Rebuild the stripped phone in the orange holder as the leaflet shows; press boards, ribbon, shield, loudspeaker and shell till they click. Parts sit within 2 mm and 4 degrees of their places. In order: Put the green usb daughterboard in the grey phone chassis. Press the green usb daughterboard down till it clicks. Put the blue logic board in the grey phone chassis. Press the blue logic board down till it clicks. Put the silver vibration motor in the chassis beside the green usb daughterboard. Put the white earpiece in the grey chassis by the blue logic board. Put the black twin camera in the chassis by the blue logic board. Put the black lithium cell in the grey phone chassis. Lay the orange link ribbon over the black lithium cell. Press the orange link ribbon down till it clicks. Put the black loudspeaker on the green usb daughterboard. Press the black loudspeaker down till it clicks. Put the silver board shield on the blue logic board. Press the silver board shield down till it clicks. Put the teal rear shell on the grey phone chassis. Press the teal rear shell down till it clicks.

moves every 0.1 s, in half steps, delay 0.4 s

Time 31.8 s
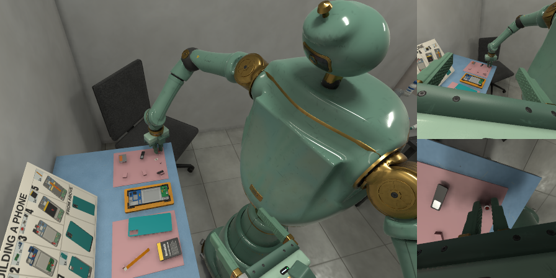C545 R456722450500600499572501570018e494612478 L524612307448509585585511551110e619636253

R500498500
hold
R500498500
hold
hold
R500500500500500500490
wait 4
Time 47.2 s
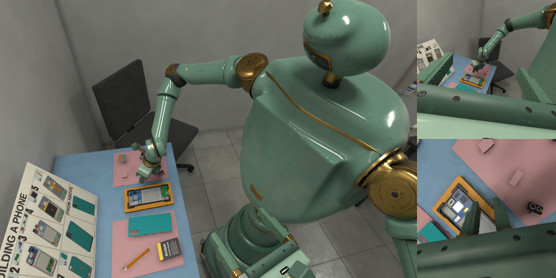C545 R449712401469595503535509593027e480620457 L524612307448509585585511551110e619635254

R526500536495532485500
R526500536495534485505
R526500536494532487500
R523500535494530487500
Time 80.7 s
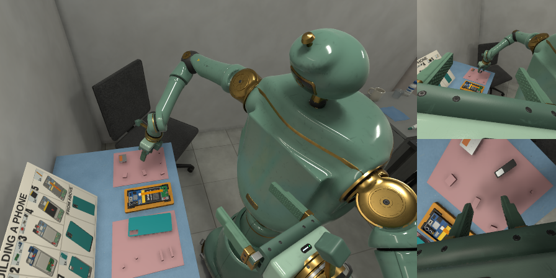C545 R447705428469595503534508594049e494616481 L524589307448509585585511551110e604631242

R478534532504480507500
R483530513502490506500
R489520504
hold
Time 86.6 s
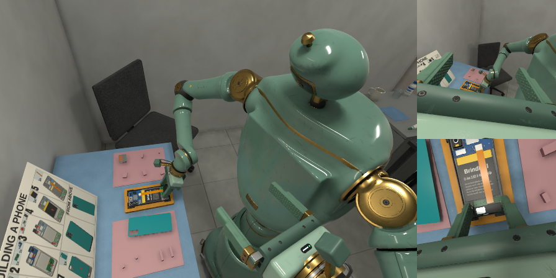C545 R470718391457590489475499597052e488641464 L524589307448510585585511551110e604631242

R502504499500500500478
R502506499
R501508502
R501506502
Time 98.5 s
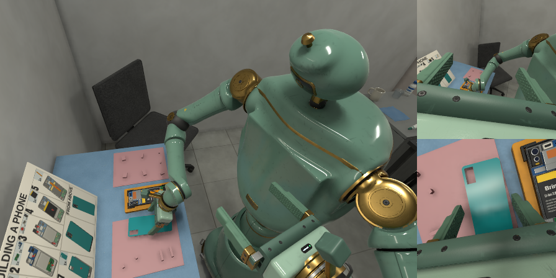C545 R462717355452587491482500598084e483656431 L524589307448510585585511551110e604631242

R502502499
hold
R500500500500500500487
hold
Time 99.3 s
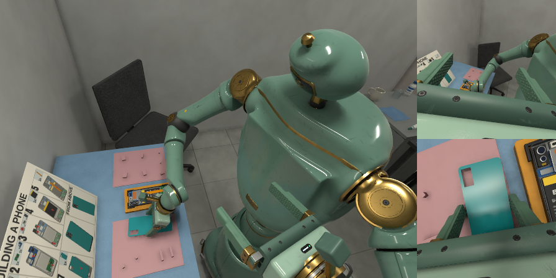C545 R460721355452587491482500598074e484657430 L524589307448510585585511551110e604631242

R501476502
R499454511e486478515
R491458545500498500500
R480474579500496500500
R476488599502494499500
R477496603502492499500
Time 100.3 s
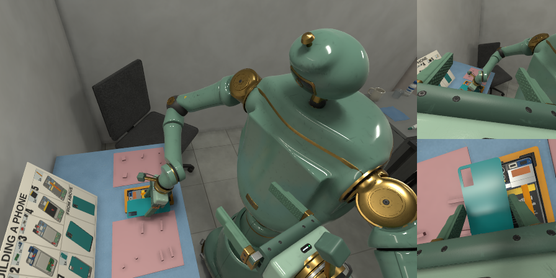C545 R456713373452587490479500598075e482648445 L524589307448509585585511551110e604631242

R499516502
hold
hold
R502498501
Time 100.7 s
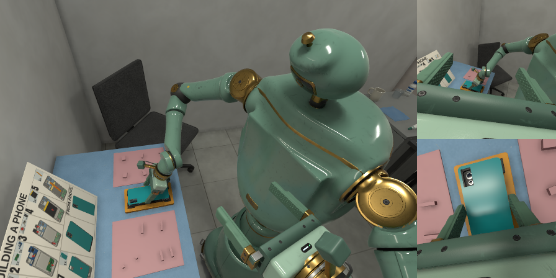C545 R454716385453587488476500597075e484641459 L524589307448509585585511551110e604631242

hold
R500500500
R500502500
R500502500
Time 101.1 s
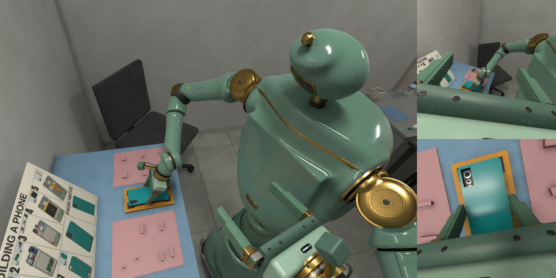C545 R453718386453587488475500597075e485642459 L524589307448510585585511551110e604631242

R500502500
hold
hold
hold
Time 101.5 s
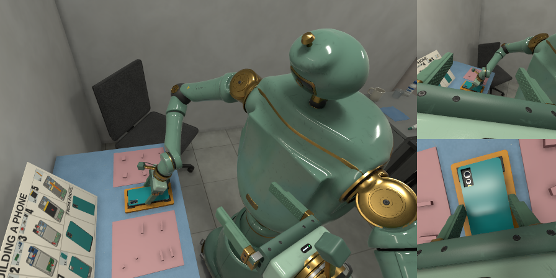C545 R453718386453587488475500597075e485642459 L524589307448510585585511551110e604631242

R502500499500500500514
R502500499500500500504
R500496500
R500490500
R500490500
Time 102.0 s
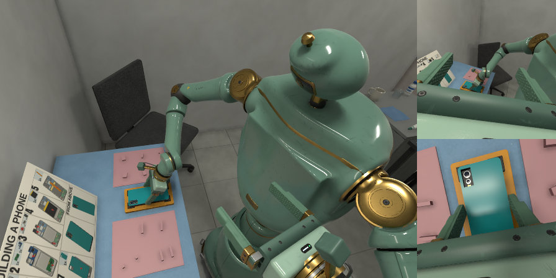C545 R453718386453587488475500597075e485642458 L524589307448510585585511551110e604631242

R501494502
R499496502500500500460
R498500501500500500460
R500502500500500500460
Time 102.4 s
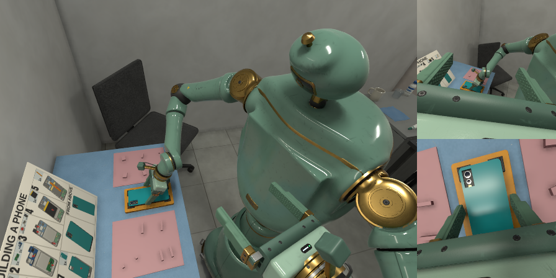C545 R453717385453587488475500597079e485642459 L524589307448510585585511551110e604631242

R502502499500500500462
R502502499
R501506502
R501506502
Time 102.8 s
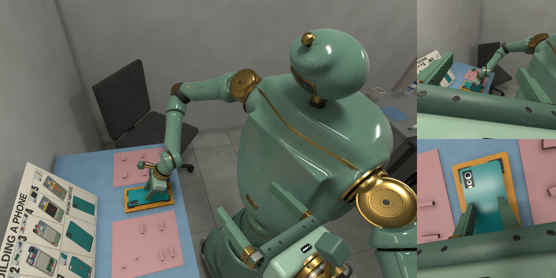C545 R453717386453587488475500597039e484641459 L524589307448510585585511551110e604631242

R500506500
hold
hold
hold
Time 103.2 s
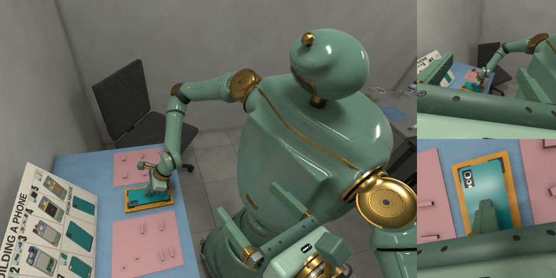C545 R453718386453587488475500597000e485642459 L524589307448509585585511551110e604631242

R500502500
hold
R500490500
R502466499
R506444505500500500527
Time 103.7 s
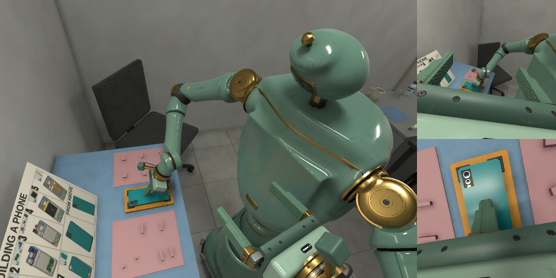C545 R453718386453587488475500597000e485642459 L524589307448510585585511551110e604631242

R515432514
R522432518500500500540
R527442519501500502534
R529454520501500502540
R530456522499500502533
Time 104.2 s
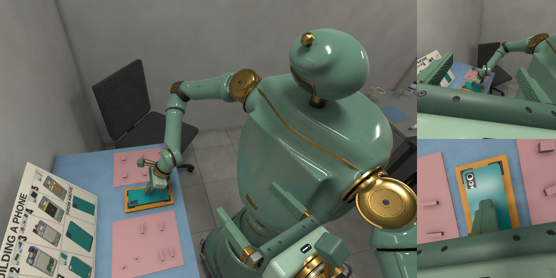C545 R454712386453587488475500597000e484639460 L524589307448509585585511551110e604631242

R527460521498500501530
R519472515500500500500
R511482509
hold
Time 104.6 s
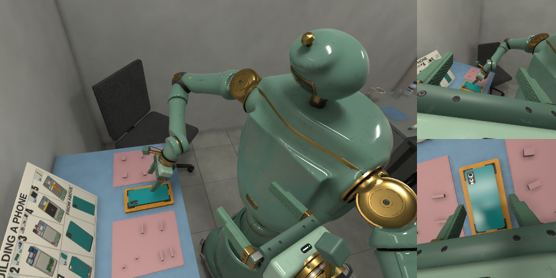C545 R459699390452587488475500597080e485633467 L524589307448509585585511551110e604631242

hold
hold
hold
hold
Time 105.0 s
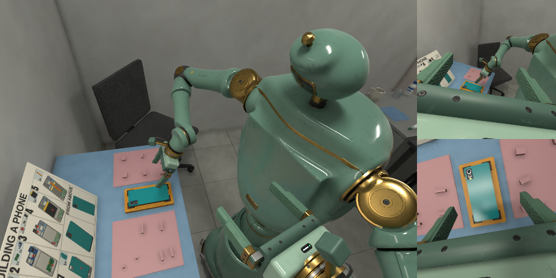C545 R464693393451586487475500597110e487628471 L524589307448509585585511551110e604631242

hold
hold
hold
hold
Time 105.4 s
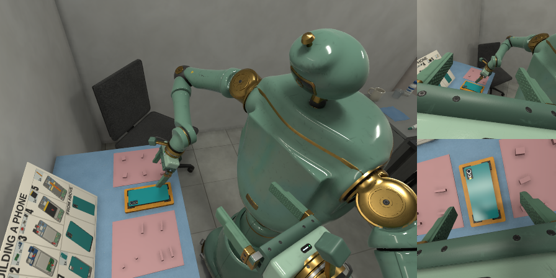C545 R464692394451586487475500597110e487628471 L524589307448510585585511551110e604631242

hold
hold
hold
hold
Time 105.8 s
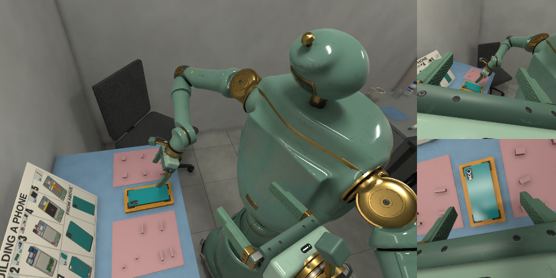C545 R464692394451586487475500597110e487628471 L524589307448510585585511551110e604631242

done
